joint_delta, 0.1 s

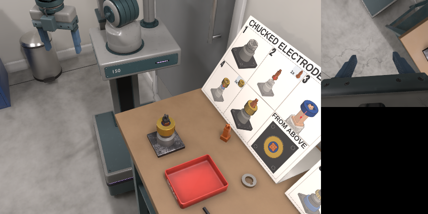R joints -26 -1 -63 113 -2 67 -10, 350 -233 238, 0 -1 -100, 46 89 -1, 82. Torso joints 530. Base. Camera 1122 -184 712, -67 22 -71, 31 95 -1

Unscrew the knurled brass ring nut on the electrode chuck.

R481545536492542488758500 B500500500
